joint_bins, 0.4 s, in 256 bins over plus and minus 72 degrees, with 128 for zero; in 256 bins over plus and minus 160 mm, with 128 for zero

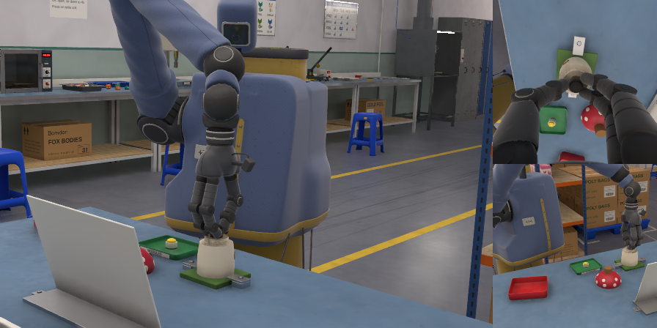R joints 140 -7 -124 101 -40 41 -145, 631 232 915, 0 0 -100, 97 -24 0, 18, tips 0 -21 176, 15 19 177, -15 19 178. Torso joints 458. Camera 1955 882 1309, -90 -40 -17, -41 91 3

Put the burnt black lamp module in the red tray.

129 128 128 128 128 129 128 0 128 142 120 128 116 123 128 117 123 128
